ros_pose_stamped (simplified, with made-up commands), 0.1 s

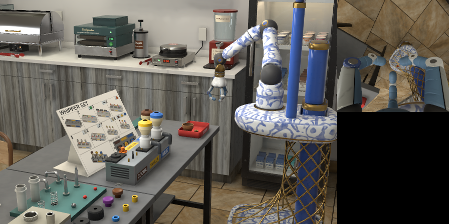R 378 -258 71, 1 -1 -100, -100 0 -1, 34, tips 0 -25 133, 22 12 132, -22 13 133. Base. Camera -152 2462 818, 28 -92 -28, -96 -30 0
pose: {position: {x: 0.3782, y: -0.2584, z: 0.0708}, orientation: {x: 0.707, y: -0.707, z: 0.005, w: 0.000}}
gripper: {position: 0.0341}
thumb: {thumb_x: 0.0000, thumb_y: -0.0253, thumb_z: 0.1329}
index: {index_x: 0.0217, index_y: 0.0119, index_z: 0.1321}
middle: {middle_x: -0.0216, middle_y: 0.0127, middle_z: 0.1327}
base: {forward: 0.0000, left: 0.0000, turn_left: 0.000}

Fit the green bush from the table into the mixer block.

pose: {position: {x: 0.3786, y: -0.2583, z: 0.0707}, orientation: {x: 0.707, y: -0.707, z: 0.005, w: 0.000}}
gripper: {position: 0.0343}
index: {index_x: 0.0218, index_y: 0.0119, index_z: 0.1320}
middle: {middle_x: -0.0218, middle_y: 0.0129, middle_z: 0.1328}
base: {forward: 0.0006, left: -0.0204, turn_left: 0.066}
